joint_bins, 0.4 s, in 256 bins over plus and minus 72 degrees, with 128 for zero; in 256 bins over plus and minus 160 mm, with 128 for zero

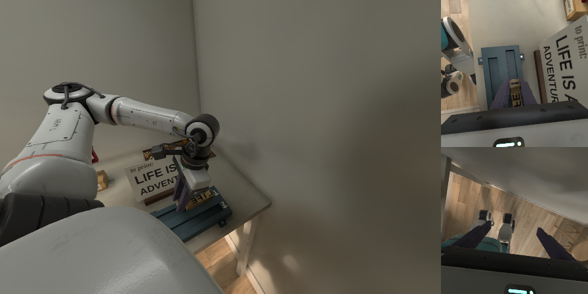R joints 135 51 -94 129 -49 96 -101, 273 -182 226, 0 0 -100, 0 -100 0, 128. L joints 129 74 -129 136 -77 102 47, 239 352 65, -27 22 -94, 23 96 17, 27. Torso joints 248. Base. Head 45 34. Camera 132 63 456, 58 59 -56, 71 -70 0

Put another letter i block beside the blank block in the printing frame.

128 128 128 128 128 128 128 255 125 129 126 128 124 126 128 0 128 128 128 128 128 128
